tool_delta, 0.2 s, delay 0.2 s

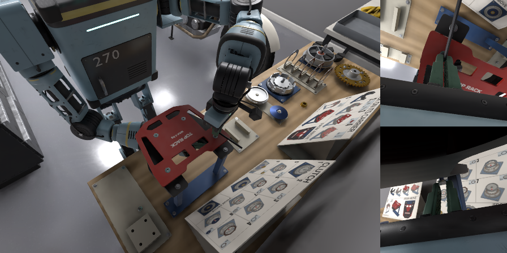R 104 608 345, 84 -41 -35, -38 0 -92, 11. L 108 517 343, 0 100 -1, -63 -1 -78, 4. Base. Camera 771, 4 82 57, 100 -5 0

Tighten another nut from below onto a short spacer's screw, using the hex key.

R499499500500500500489 L500499500500500603496 B500500500
